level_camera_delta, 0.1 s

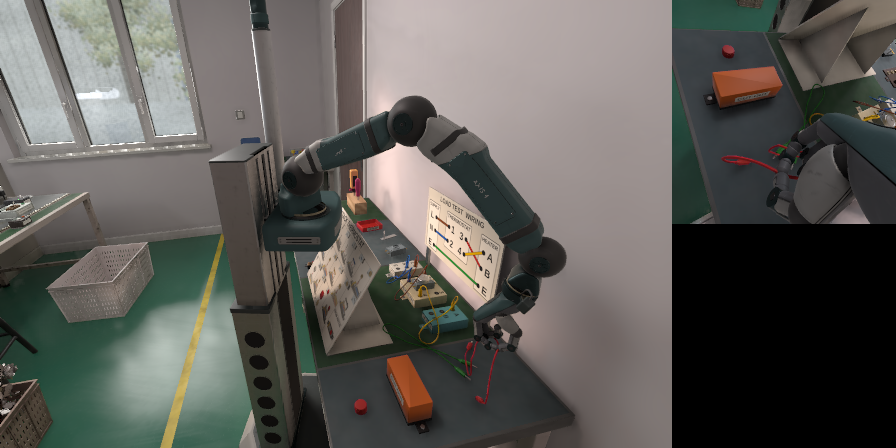R 331 544 519, 20 92 -33, -62 38 68, 0, tips 18 37 106, 21 48 107, 6 44 67. Base. Camera 1491, -2 40 92, 100 4 0

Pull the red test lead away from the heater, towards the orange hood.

R471520493508505511501t500502499i500496497m500500500 B500500500
